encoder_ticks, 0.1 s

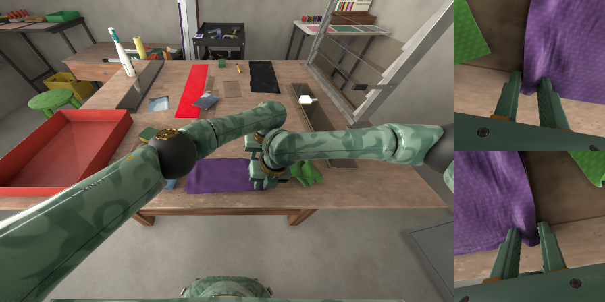R joints 92 36 -102 116 99 -88 109, 428 -115 18, 3 7 -100, 0 -100 -7, 22. L joints 86 -21 -88 35 106 -103 -92, 539 -112 18, -2 4 -100, 2 100 4, 21. Torso joints 247. Base. Head 0 50. Camera 181 0 497, 64 0 -77, 0 -100 0
3098,2459,885,3369,3176,1052,3283,22,3026,1808,1052,2449,3258,878,1003,21,247,0,0,2048,2049,2617

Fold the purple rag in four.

3096,2447,885,3359,3180,1052,3285,12,3023,1820,1050,2465,3256,879,1008,14,247,0,0,2048,2050,2617
